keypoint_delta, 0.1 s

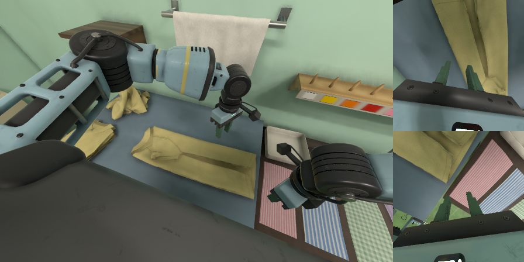R 242 419 96, 2 100 6, 88 -4 48, 37. L 103 403 316, -1 100 -5, -78 -4 -62, 37. Base. Head 20 52. Camera 520, 0 78 62, 100 0 0

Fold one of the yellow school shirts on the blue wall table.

R493507498497500509502500496 L524506498496501508505500494 B500500500 E500499
